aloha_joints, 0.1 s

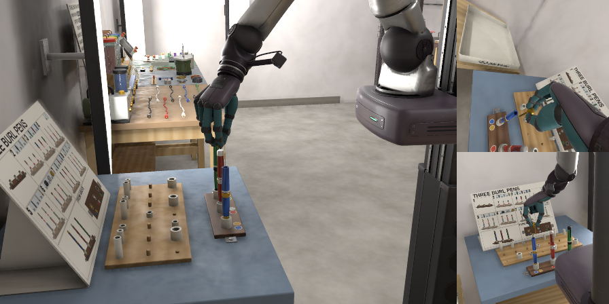R joints -21 30 -24 115 85 42 -122, 500 118 212, 5 5 -100, 59 80 7, 8, tips 15 36 124, 24 58 125, 7 60 125, -10 42 58, -22 41 52. Torso joints 819. Base. Camera 542 1093 514, -6 -95 -32, -100 7 -1
[-0.366, 0.528, -0.414, 2.014, 1.483, 0.727, -2.124, 0.08, 0.015, 0.036, 0.124, 0.024, 0.058, 0.125, 0.007, 0.060, 0.125, -0.010, 0.042, 0.058, -0.022, 0.041, 0.052, 0.819, 0.000, 0.000, 0.000]

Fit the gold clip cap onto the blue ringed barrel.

[-0.384, 0.526, -0.399, 2.054, 1.535, 0.703, -2.169, 0.00, 0.015, 0.042, 0.122, 0.024, 0.054, 0.124, 0.007, 0.056, 0.124, -0.010, 0.042, 0.058, -0.021, 0.041, 0.052, 0.819, 0.000, 0.000, 0.000]
